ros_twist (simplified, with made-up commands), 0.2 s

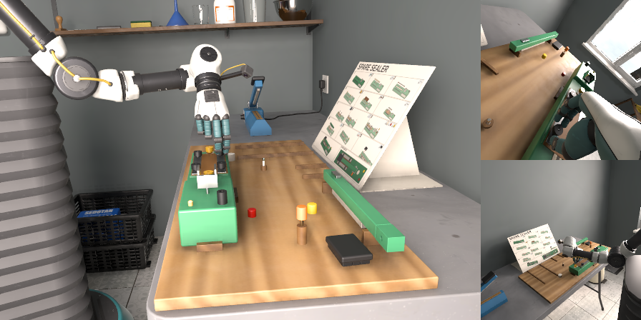R 481 -362 95, 0 0 -100, -30 -95 0, 22, tips 15 28 124, 23 66 125, 5 64 125, -10 41 58, -22 41 53. Base. Camera 121 -1201 315, 42 87 -27, 89 -45 -5

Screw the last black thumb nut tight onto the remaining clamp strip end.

twist: {linear: {x: -0.004, y: -0.003, z: 0.003}, angular: {x: 0.00, y: 0.04, z: 2.03}}
gripper: {position: 0.025}
thumb: {thumb_x: 0.000, thumb_y: 0.000, thumb_z: 0.000}
index: {index_x: 0.000, index_y: -0.005, index_z: 0.000}
middle: {middle_x: 0.000, middle_y: 0.005, middle_z: -0.002}
ring: {ring_x: 0.000, ring_y: -0.002, ring_z: 0.018}
little: {little_x: 0.002, little_y: -0.009, little_z: 0.016}
cmd_vel: {linear: {x: 0.000, y: 0.000}, angular: {z: 0.00}}
